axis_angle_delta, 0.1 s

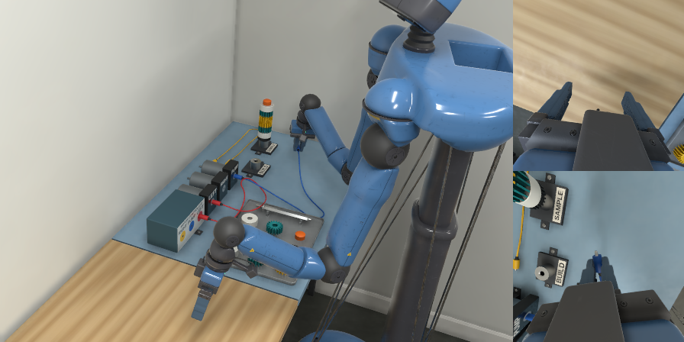R 342 -522 949, 13 -26 -96, -96 -27 -6, 14. L 459 406 966, 23 12 -97, 1 -99 -12, 94. Base. Camera 182 1439 2012, 14 -84 -52, -98 -20 7

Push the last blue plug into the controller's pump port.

right position: 1.9 4.1 2.5; rotation: -0.27 -0.23 0.94 5.9; gripper: 0.0
base: 0.0 0.0 0.0
